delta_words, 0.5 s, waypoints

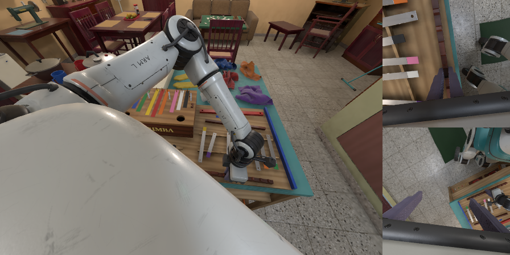R 394 87 -115, 0 100 0, -74 0 67, 128. L 155 556 178, 0 100 0, -14 0 -99, 13. Base. Head 42 52. Camera 583, 0 78 62, 100 0 0

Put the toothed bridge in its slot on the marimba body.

L left 50 up 47 away 51 tipaway 2 close 13 E499500
